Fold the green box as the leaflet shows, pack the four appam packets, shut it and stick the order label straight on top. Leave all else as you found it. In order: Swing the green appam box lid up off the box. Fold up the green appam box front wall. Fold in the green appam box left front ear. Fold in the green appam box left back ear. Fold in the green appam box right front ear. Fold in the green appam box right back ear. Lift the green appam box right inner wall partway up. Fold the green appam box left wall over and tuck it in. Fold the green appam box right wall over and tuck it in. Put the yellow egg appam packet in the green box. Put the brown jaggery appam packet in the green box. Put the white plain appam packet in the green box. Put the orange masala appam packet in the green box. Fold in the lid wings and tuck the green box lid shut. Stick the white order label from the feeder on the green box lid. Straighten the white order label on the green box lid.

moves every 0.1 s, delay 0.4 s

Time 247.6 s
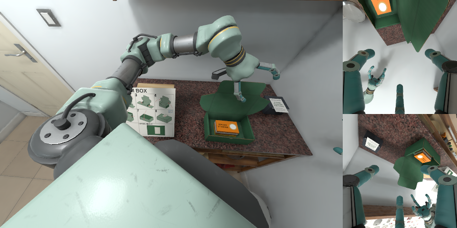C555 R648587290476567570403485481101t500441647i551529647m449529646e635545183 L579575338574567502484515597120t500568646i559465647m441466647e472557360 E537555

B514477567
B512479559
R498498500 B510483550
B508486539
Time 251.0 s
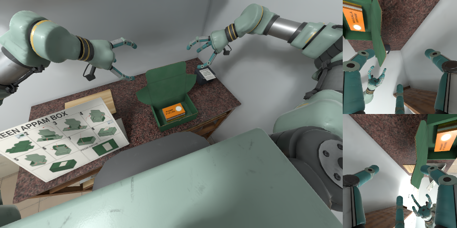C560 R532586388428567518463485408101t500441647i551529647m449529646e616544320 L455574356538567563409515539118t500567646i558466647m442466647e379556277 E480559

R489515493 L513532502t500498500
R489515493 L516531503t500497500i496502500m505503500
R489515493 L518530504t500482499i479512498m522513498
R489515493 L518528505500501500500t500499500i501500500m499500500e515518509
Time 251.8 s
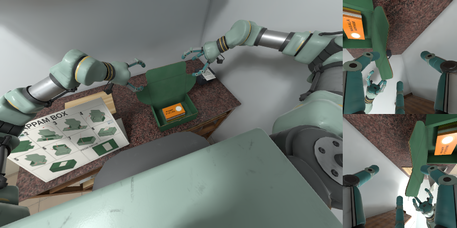C560 R527597385429568519462485409101t500441647i551529647m449529646e615547321 L461594357536567564408514537090t500555647i545474647m455474647e384570279 E480559

R485500506501476501500 L503500513502524500500
R485500505502476501500 L503499513502524500500
R487500502502476501500 L504499510502524500500
R489499499503476501500 L506499507502524501500
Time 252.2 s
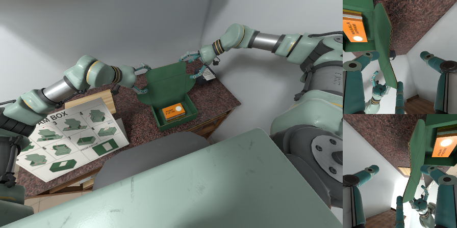C560 R523600385427568511472486405101t500441647i551529647m449529646e611549324 L465600360543567560413514547100t500558647i550471647m450471647e386573281 E480559

R490498496504476500500 L507499504503524502500
R491498494504476500500 L508499501503524503500
R491499493505476499500 L508499500504523504500
R492500492506477498500 L509500499504523505500
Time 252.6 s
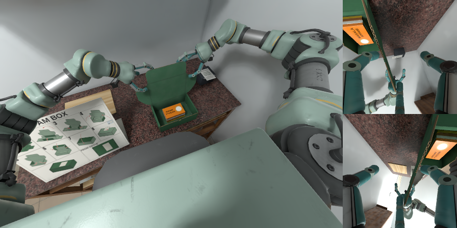C560 R519601386426567493498487401101t500441647i551529647m449529646e602551331 L467601364557567548428513568101t500558647i551471647m449471647e388571283 E480559

R492500491508478496500i499498500 L510500498504522508500
R492501490511479495500i499497500m501502501 L511501498504521511500
R492503489513481493500i499496500 L512502497504520514500i499504501
R492504488514482491500i499495500 L512504496503518516500i499505501
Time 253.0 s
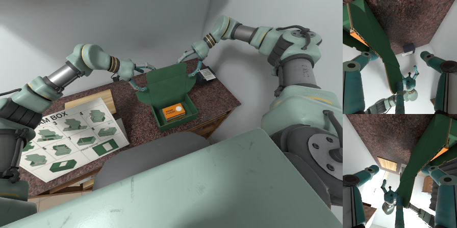C560 R517601385430567477523491403102t500441647i551531647m449528646e592551337 L470601365566568533447510584102t500558647i551469646m449471647e392569287 E480559

R493506488514483488500i499493500m501504500 L512506496502517518500i499507501m501497500
R493508488514485486500 L512508496501515520500m501496500
R493509488515487484500i499492501m501506500 L512509495500513521500i499508501m501495500
R493510487515490483500 L511509495499510522500i499508501m501495500
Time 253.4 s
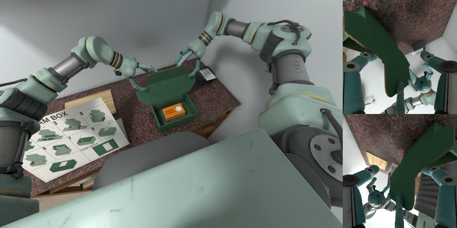C560 R515602382439573468544498410103t500441647i551533646m449527647e586548340 L473602365565573521467503594102t500558647i551467646m449473647e397565292 E480559

R493510488515493482500i500493501m500505500e489481502 L511510495498506524500i499508500
R494509489516496481500i500493501e488480502 L509509495498503525500m500496500
R498505492515498480500e483476503 L504504495497501525500m499497500
R502498496514500479500e480475503 L497498496495500525500
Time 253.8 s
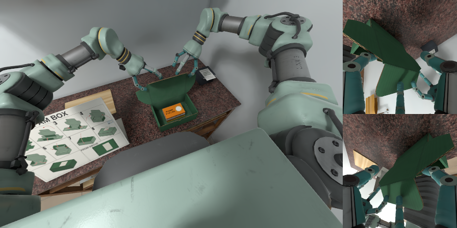C560 R514604379455584470558502419101t500441647i550531646m450528647e583544341 L476604363553584511483498599101t500558647i551468647m449472646e405556299 E480559

R506493500513501478500i500497500m500501500 L492493496494499525500
R508490502512500478500i501499500 L490490496493500524500i500501500m500500501
R507492504509493484500m502499500 L490492497495507518500i501500500m502501501
R505495506506486490500i501504500m502498500 L490495499497514511500i501497500m503502501
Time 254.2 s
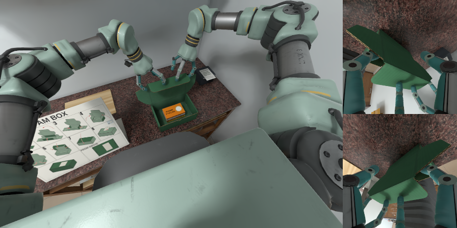C560 R513607376475595482563502423101t500441647i550527647m449531647e580537341 L479607362531595505489498599100t500558647i550473647m450469646e416548304 E480559

R503498507502479496500m503497500 L491498501499520504500i501496500m504503500
R502500507500476500500i500504499 L491500502500523500500m505503500
R502500507499475502500m504498500 L491501502501525498500m505503500
R502501507497476503500m503498501 L491501502501524496500i500499500
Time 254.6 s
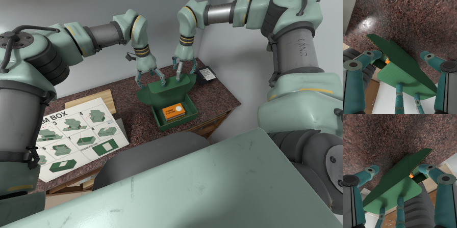C560 R515605377497600494564497423102t500441647i550525647m447533646e574529342 L476605361507600498490502599102t500558647i550475647m446467647e427539307 E480559

R503504505493482505500m504498501 L491504501499519491500m504502501
R504507504487488508500 L492506499497512485500m504501501
R506509503482495510500 L492509498495506480500
R506510503480498511500 L492511497494502477500
